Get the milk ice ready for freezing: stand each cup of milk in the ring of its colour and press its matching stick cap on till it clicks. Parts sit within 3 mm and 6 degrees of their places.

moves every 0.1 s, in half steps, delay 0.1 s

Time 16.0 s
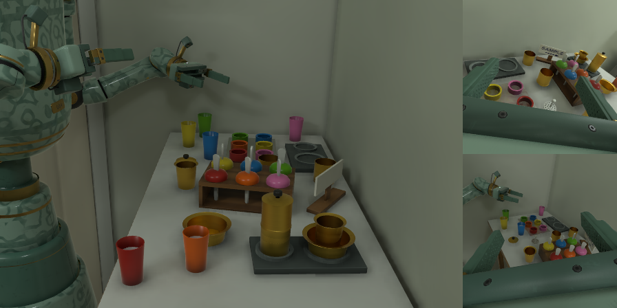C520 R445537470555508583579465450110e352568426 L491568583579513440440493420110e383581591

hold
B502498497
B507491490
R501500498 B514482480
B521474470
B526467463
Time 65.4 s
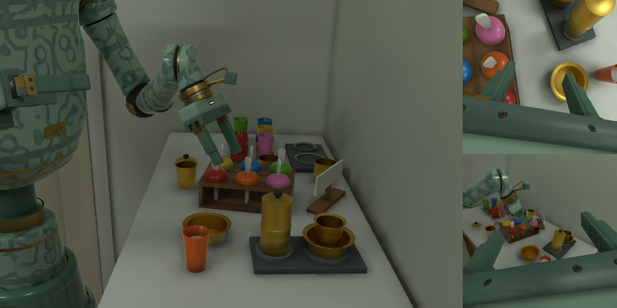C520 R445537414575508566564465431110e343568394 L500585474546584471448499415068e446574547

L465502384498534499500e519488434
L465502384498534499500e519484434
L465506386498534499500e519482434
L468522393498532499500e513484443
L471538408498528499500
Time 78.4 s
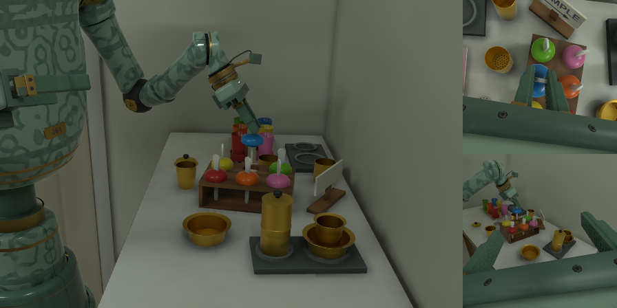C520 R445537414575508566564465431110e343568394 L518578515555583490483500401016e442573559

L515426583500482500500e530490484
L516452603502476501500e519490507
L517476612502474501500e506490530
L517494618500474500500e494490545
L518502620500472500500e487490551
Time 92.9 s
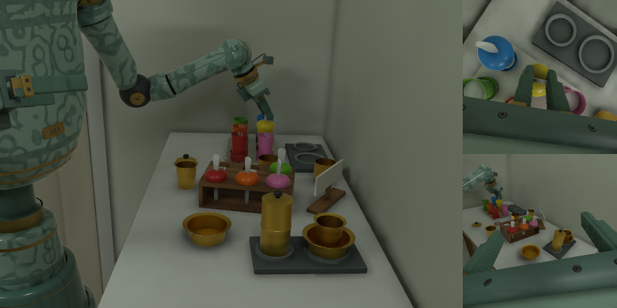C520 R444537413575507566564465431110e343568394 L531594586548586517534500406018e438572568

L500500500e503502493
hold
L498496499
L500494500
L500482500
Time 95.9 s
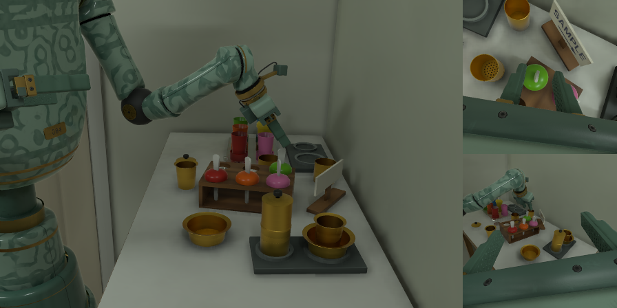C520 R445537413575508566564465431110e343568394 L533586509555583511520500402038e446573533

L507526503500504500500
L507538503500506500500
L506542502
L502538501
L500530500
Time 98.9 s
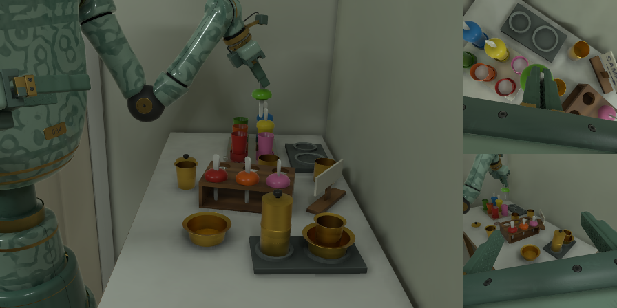C520 R445537413575508566564465431110e343568394 L524563558552583519535500406003e450572536

L473506614502486501500
L473506614500488500500
L473506614500488500500
L475510610500486500500
L476526602503486499500e467502564
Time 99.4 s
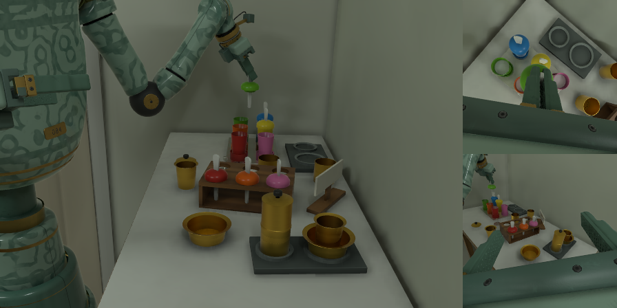C520 R445537414575508566564465431110e343568394 L518565587549583525545500411003e448573551

L478542590503488499500
L484546558
L492542527
L497528507
hold
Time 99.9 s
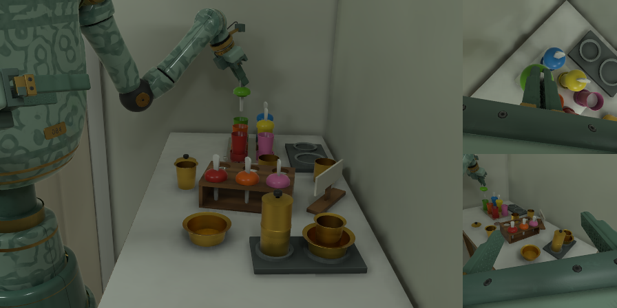C520 R445537414575508566564465431110e343568394 L513574606548583529552500415003e437574564

hold
hold
L500518500500498500500
L500540500
L500558500e467508498
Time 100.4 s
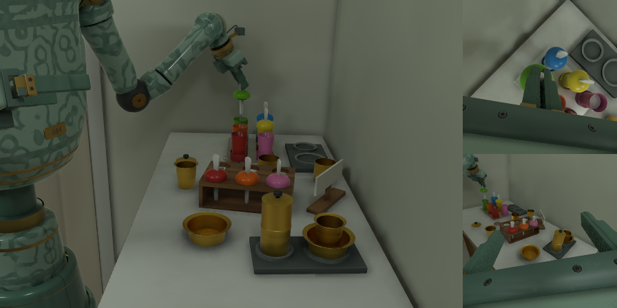C520 R445537414575508566564465431110e343568394 L513577606548583530552500415003e435574564

L498564499
L498556499500500500500
L498544499
L500530500
L500520500
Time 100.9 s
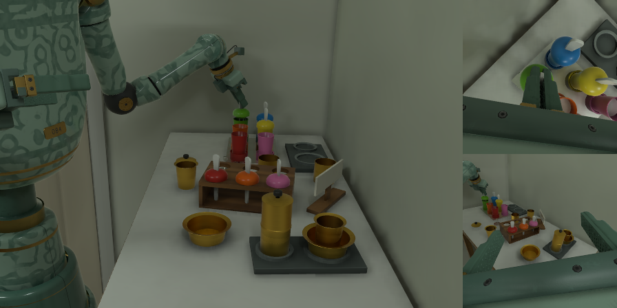C520 R445537414575508566564465431110e343568394 L513591606547583530553500415003e427576564

L500510500
L500506500499500502500
hold
hold
L500504500
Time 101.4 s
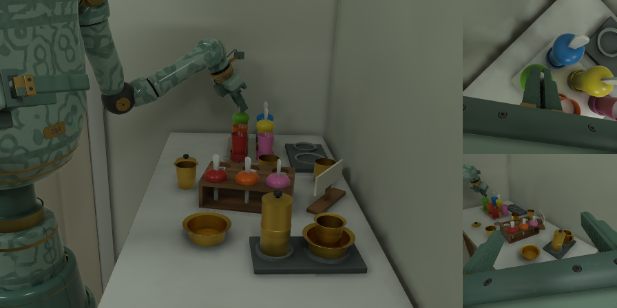C520 R445537413575508566564465431110e343568394 L513593606547583530553500415003e426576565

L500506500
L500512500
L502518501497500501500
L502522501497500503500
L502528501
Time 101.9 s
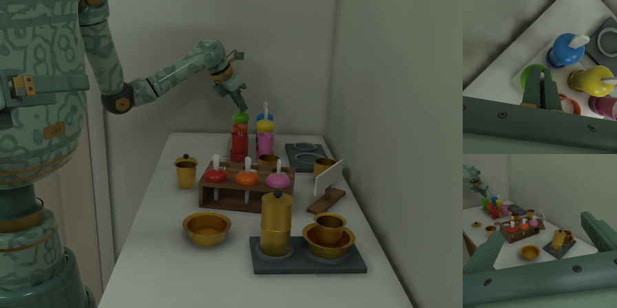C520 R445537413575508566564465431110e343568394 L513594606547583530553500415003e426576565

L502532501498500506500
L504534501
hold
hold
L502528501e498504493
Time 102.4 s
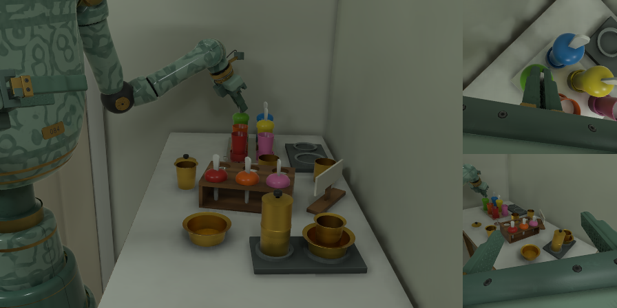C520 R444537413575507566564465431110e343568394 L513594606547583530553500415003e426576565

L502520501499500504500e499504491
L500510500499500502500
L500500500500500500535
hold
L500498500
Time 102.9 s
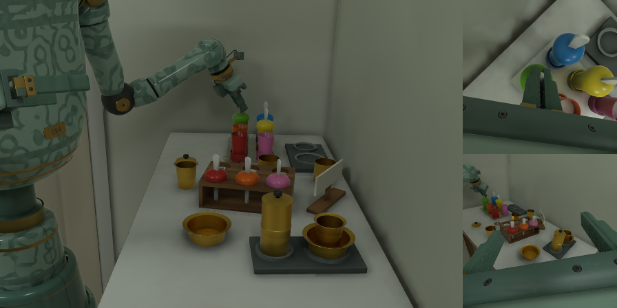C520 R445537413575508566564465431110e343568394 L513594606547583530553500415009e426577564

hold
L500494500
L500482500
L501462498
L502436494
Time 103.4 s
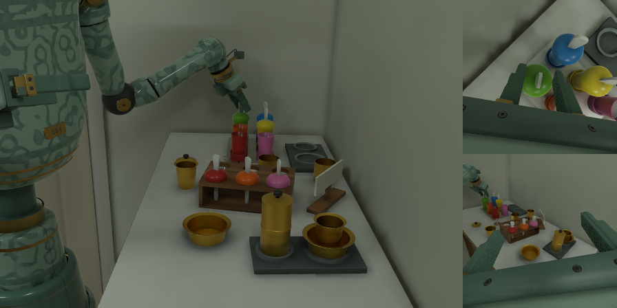C520 R445537414575508566564465431110e343568394 L513592606547583530553500415038e427576564

L504420484500502500500e551492485
L509440450500506500500
L512470413500508500500
L516492392499510502500
L516500391499510502500
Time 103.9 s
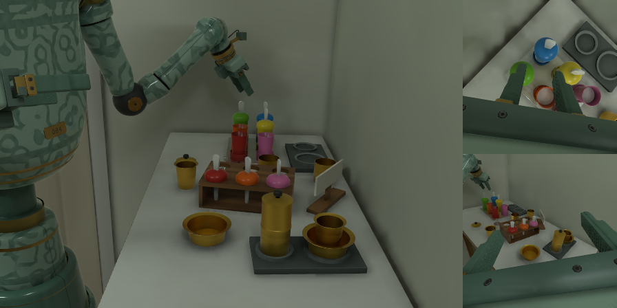C520 R445537414575508566564465431110e343568394 L515578596549583528550500413038e435576559

L516504391498512499500e503508443
L516504391498512499500
L517504389500512500500
L517504389500510500500
L516504391500510500500
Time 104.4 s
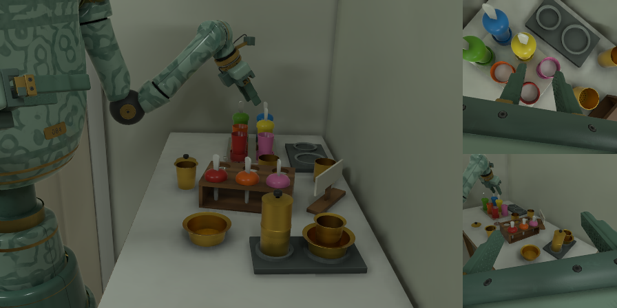C520 R445537414575508566564465431110e343568394 L519578568551583523541500409038e436578545

L516502391500510500500
L516502391498512499500
L514504392498512499500
L516504392500512500500e507492453
L516504392500510500500
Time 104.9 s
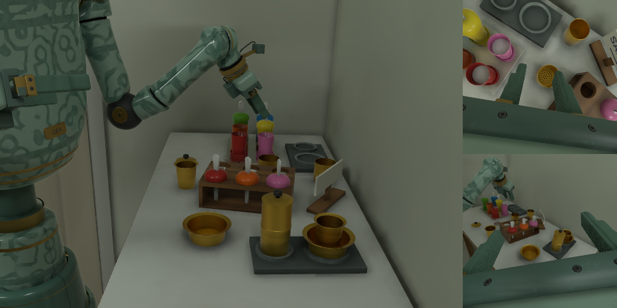C520 R445537414575508566564465431110e343568394 L523579539553583518533500405038e437577534

L516502391500510500500
L515502390498512499500
L514502392498512499500
L515504394500510500500
L515506394500510500500
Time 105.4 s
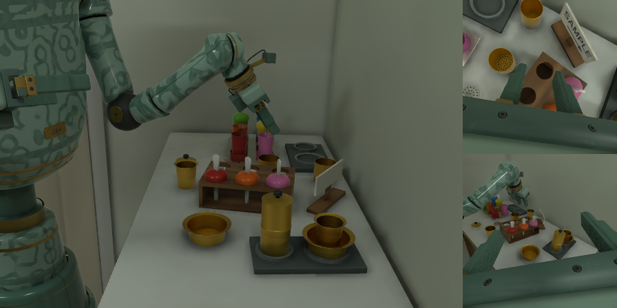C520 R445537414575508566564465431110e343568394 L528580511554583513524500403038e440574522

L513510404498510499500
L509522439
L502530477
L499524497500502500500
hold
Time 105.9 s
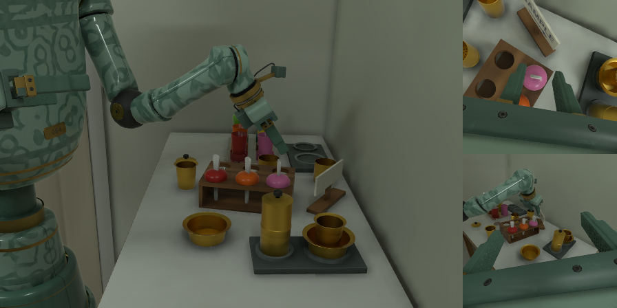C520 R445537413575508566564465431110e343568394 L530585491555583510518500402038e444571517

hold
hold
hold
hold
L501498503
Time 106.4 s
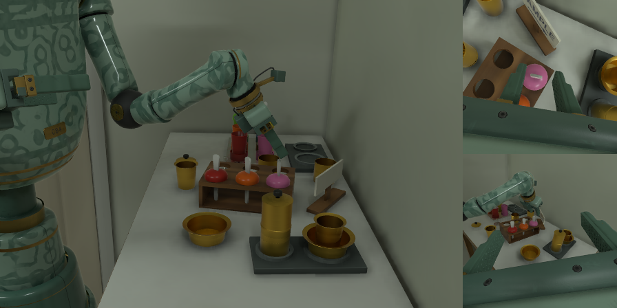C520 R445537413575508566564465431110e343568394 L530586491555583510517500401038e443571518

hold
L499498502
hold
hold
L504514501498502499500
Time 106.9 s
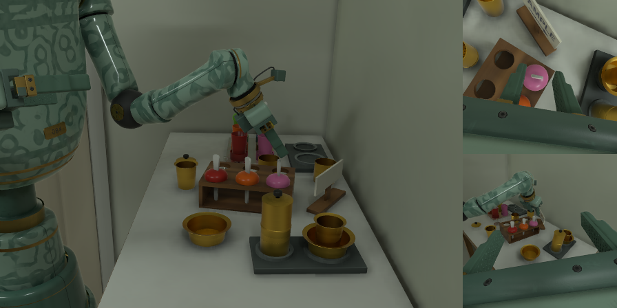C520 R445537413575508566564465431110e343568394 L530586491555583510517500401038e443571518

L507528503498504499500
L509540504500504500500
L506544502
L502538501
L500530500
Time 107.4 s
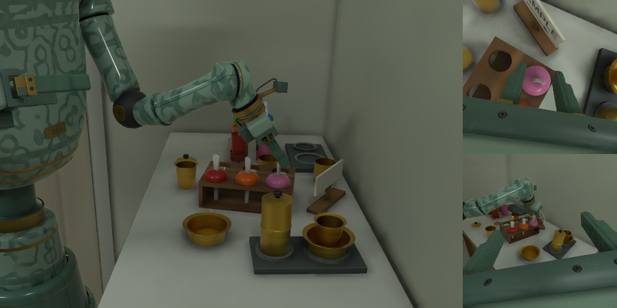C520 R445537414575508566564465431110e343568394 L532593492555583508515500401038e444572522

L499516502
hold
hold
L498498499500500500462
hold
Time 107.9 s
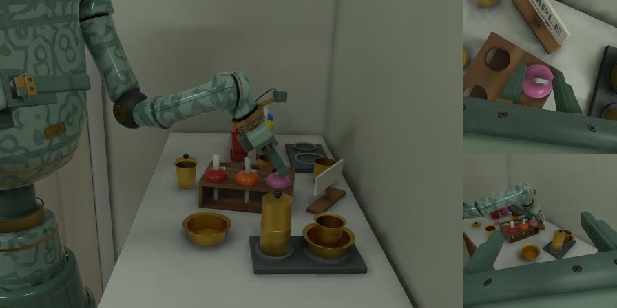C520 R445537414575508566564465431110e343568394 L532597492555583508515500401038e443573524

hold
hold
hold
hold
hold
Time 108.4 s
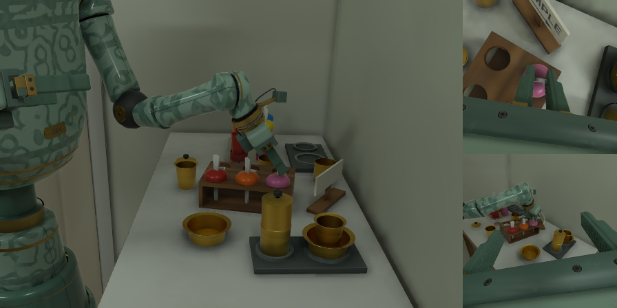C520 R445537413575508566564465431110e343568394 L532597492555583508515500401016e443573524

hold
L501500498
hold
hold
hold
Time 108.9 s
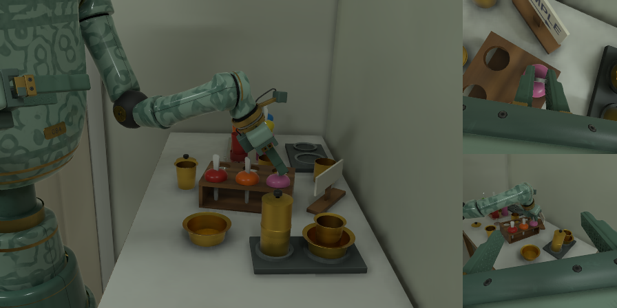C520 R445537414575508566564465431110e343568394 L532597492555583508515500401016e443573524

L499480502
L499458502
L500428506
L499406513
L500394523
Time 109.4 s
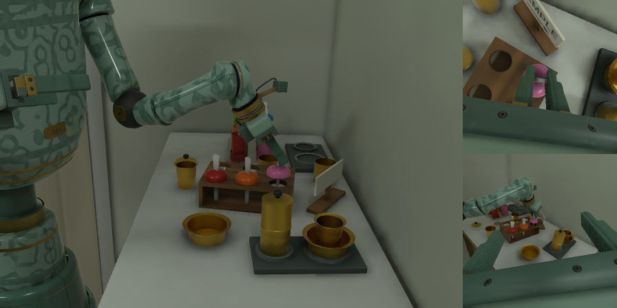C520 R445537414575508566564465431110e343568394 L532589492555583508515500401016e444572521

L500398539
L500412562500498500500
L498430583
L498460600
L499488609502496501500
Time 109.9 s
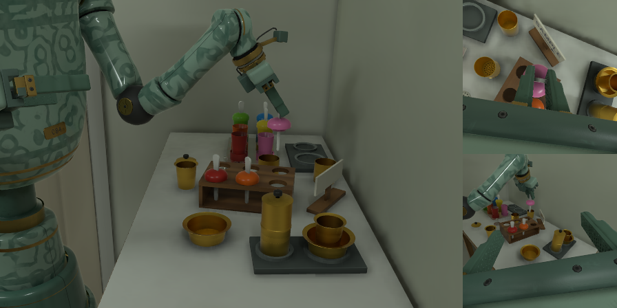C520 R445537413575508566564465431110e343568394 L532566505556583508515499401016e448567514

L499506613e502512539
L498512615500496500500
L497514614
L497516614500496500500
L497514613
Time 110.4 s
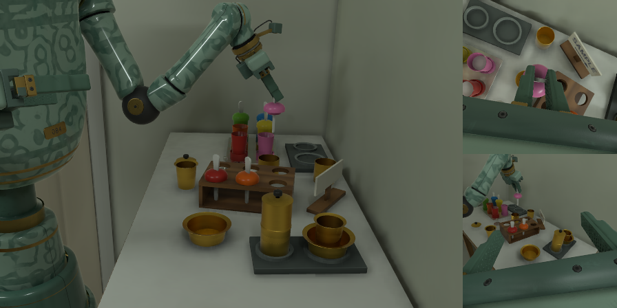C520 R445537413575508566564465431110e343568394 L531566534555583509518499402016e449571525

L497516613
L499520609500498500500
L498526600502496501500e491506561
L499530570
L498530538500498500500
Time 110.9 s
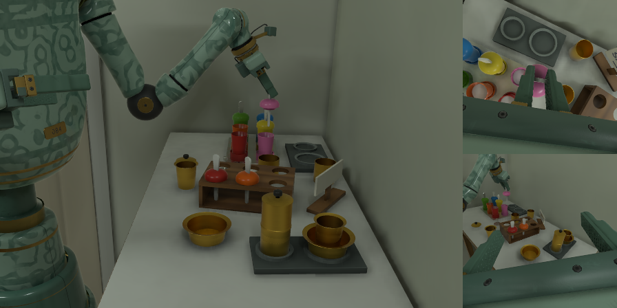C520 R445537414575508566564465431110e343568394 L531571562555583511520500402016e448573542

L498520516
hold
hold
hold
L498518499
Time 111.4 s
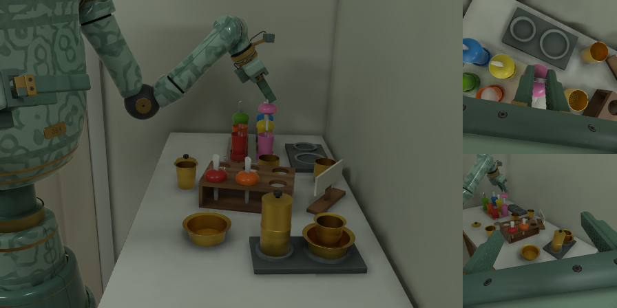C520 R445537414575508566564465431110e343568394 L531576567555583511521500402017e445574547

L498538499
L500556500
L500564500e462512520
L498558499e467510513
L498544499e475506510
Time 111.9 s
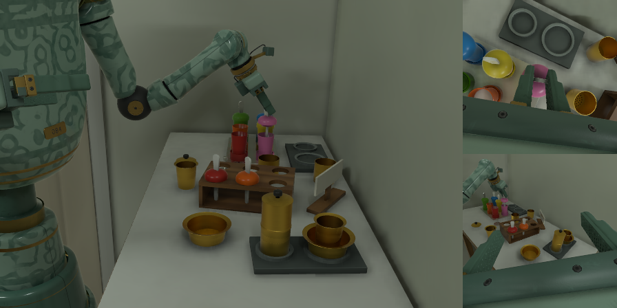C520 R445537414575508566564465431110e343568394 L531586567554583511521500402018e439576551

L498530499e484504507
L500520500e492502505
L500512500e497502503
Le497500501
hold
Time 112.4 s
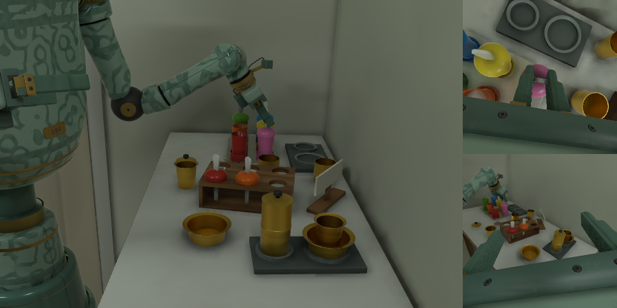C520 R445537414575508566564465431110e343568394 L530593567555583512521500402018e435577552

hold
hold
hold
L503512499499502502500
L503516499
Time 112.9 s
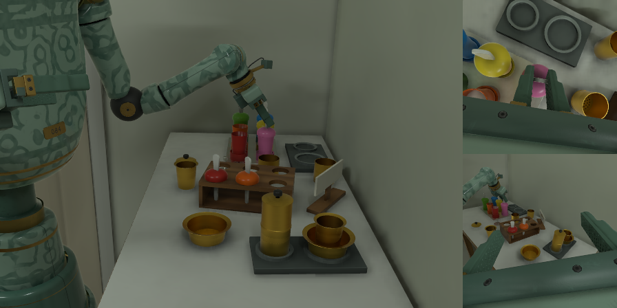C520 R445537413575508566564465431110e343568394 L530593567555583512521500402018e435577552

L503522499499500504500
L505526498
L505530498498500506500
L504532500
hold
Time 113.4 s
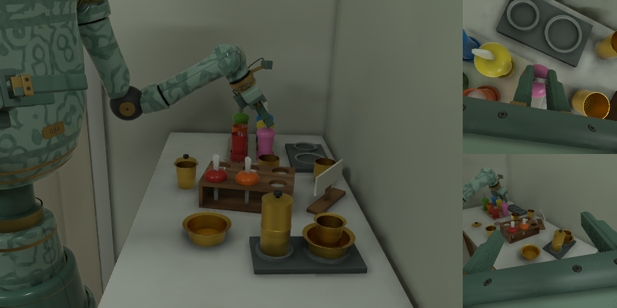C520 R444537413575507566564465431110e343568394 L530593567555583512521501402018e435577553

hold
L504526500
L503520499499500504500
L503510499497500501500
L501502498498500499520
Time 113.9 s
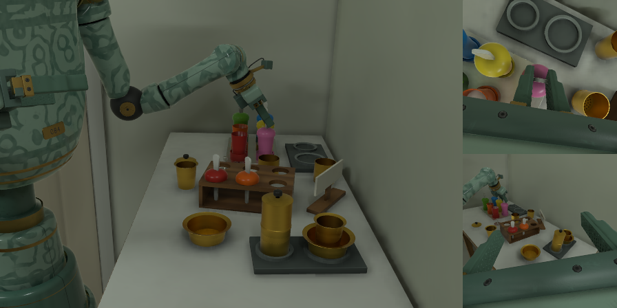C520 R444537413575508566564465431110e343568394 L530593567555583512521501402018e435577553

L501500498
hold
L500496500
L500494500
L500480500
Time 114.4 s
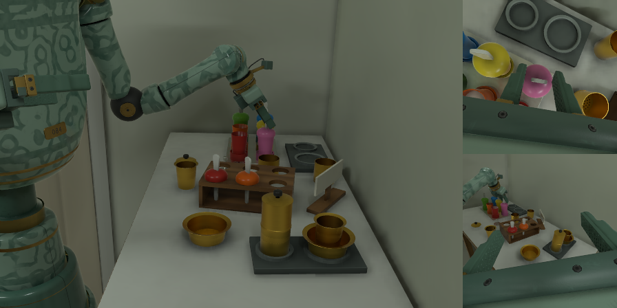C520 R445537413575508566564465431110e343568394 L531593567555583512521500402038e435577553

L501462498e520496486
L500436496500502500500e535492477
L497420486499506502500e544488470
L493426463499518502500e537488465
L488450437501528503500e521494463
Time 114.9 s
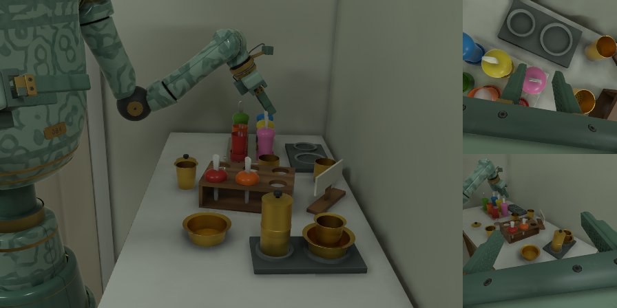C520 R445537414575508566564465431110e343568394 L530581566555583510519500402038e441576549

L483478421501534503500e500502468
L481498416501536503500e487508473
L481512416499538502500e480510479
L481516416499538502500e478510485
L479516417499536502500e479508488
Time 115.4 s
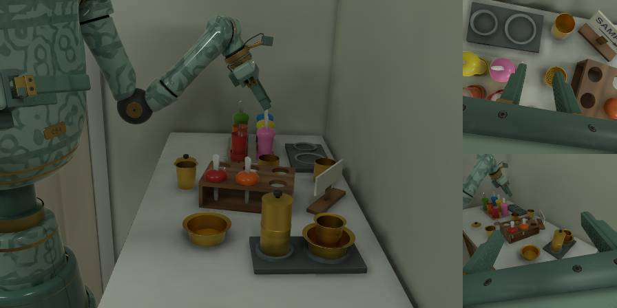C520 R445537413575508566564465431110e343568394 L526576546555584495489501401038e441576541

L479516417499536502500e482506486
L479518417499538502500e483504487
L481516416499538502500e489502506
L479516417501536503500e494502521
L478516419501536503500e497502514
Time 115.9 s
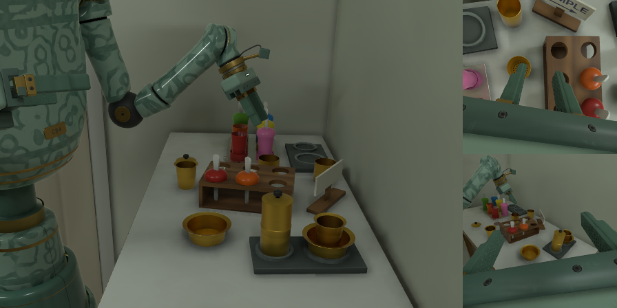C520 R445537413575508566564465431110e343568394 L521580524549584478457501410038e437577539

L479516417499538502500e502500507
L480514419499538502500e508498518
L479516421499536502500e511496515
L479514427499532502500e509498499
L484510440499526502500
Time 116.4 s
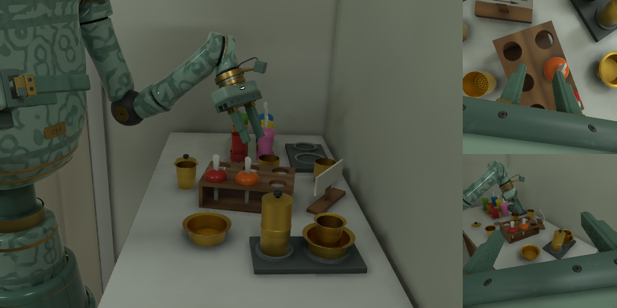C520 R445537413575508566564465431110e343568394 L515585503538586465430501428038e438577543

L488506459499518502500e509496504
L495504481e506496511
L498500495498504499500
L499500502
L499498502500500500500
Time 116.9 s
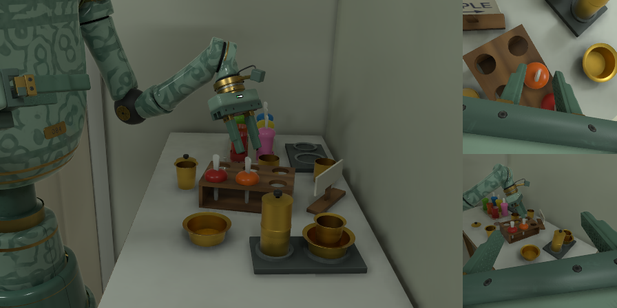C520 R445537414575508566564465431110e343568394 L513586494531586459421500439038e440576543

hold
hold
L504514495
L505528491e499502515
L505538493e499500532
